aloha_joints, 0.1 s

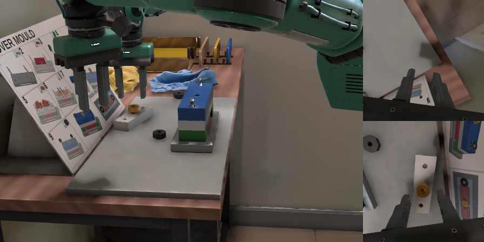R joints 100 -6 -102 70 -76 81 -33, 588 158 939, 0 1 -100, 96 28 0, 45. L joints -25 108 29 111 106 -86 3, 479 468 1024, 0 0 -100, 44 90 0, 30. Torso joints 578. Base. Camera -40 1187 1298, 41 -85 -34, -91 -42 -3
[-0.437, 1.885, 0.505, 1.940, 1.852, -1.509, 0.052, 0.27, 1.740, -0.097, -1.781, 1.221, -1.333, 1.411, -0.577, 0.41, 0.578, 0.000, 0.000, 0.000]

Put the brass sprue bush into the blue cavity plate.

[-0.438, 1.886, 0.505, 1.938, 1.852, -1.508, 0.052, 0.27, 1.729, -0.100, -1.788, 1.220, -1.341, 1.401, -0.575, 0.41, 0.578, 0.000, 0.000, 0.000]
